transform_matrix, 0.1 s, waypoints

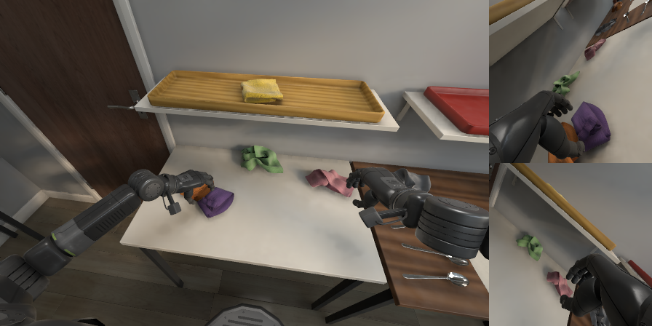R 410 -232 280, 33 6 -94, 93 16 34, 30, tips 15 24 124, 21 69 125, 4 69 125, -13 70 121, -27 71 110. L 461 222 113, 18 -10 -98, -75 63 -20, 64, tips 15 -7 124, 21 -86 125, 4 -87 125, -13 -87 121, -27 -89 109. Base. Head 8 46. Camera 70 11 707, 69 10 -72, 14 -99 0
right matrix: -0.173 0.927 0.333 0.410 0.985 0.163 0.059 -0.232 0.001 0.338 -0.941 0.280; gripper: 0.030; thumb: 0.015 0.024 0.124; index: 0.021 0.069 0.125; middle: 0.004 0.069 0.125; ring: -0.013 0.070 0.121; little: -0.027 0.071 0.110
left matrix: -0.641 -0.746 0.178 0.461 -0.766 0.634 -0.105 0.222 -0.034 -0.204 -0.978 0.113; gripper: 0.064; thumb: 0.015 -0.007 0.124; index: 0.021 -0.086 0.125; middle: 0.004 -0.087 0.125; ring: -0.013 -0.087 0.121; little: -0.027 -0.089 0.109
base: 0.000 0.000 0.000
head: 0.141 0.802

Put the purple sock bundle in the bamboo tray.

right matrix: -0.177 0.925 0.335 0.410 0.984 0.167 0.061 -0.231 0.001 0.340 -0.940 0.281; gripper: 0.032; ring: -0.013 0.070 0.122; little: -0.027 0.072 0.110
left matrix: -0.608 -0.776 0.168 0.459 -0.794 0.597 -0.117 0.223 -0.010 -0.204 -0.979 0.109; middle: 0.004 -0.086 0.125; ring: -0.012 -0.087 0.121
head: 0.143 0.802
